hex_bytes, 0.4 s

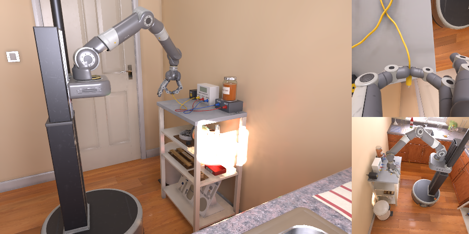R -33 360 1734, -8 100 4, -98 -7 -19, 0, tips 0 -13 158, 30 95 176, 0 8 160, -30 94 176. Base. Camera 1292, 0 30 95, 100 1 0

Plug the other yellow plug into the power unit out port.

6C572080D82F6E9E46FFF80081C7E98008008008007D97E9800800800800800800
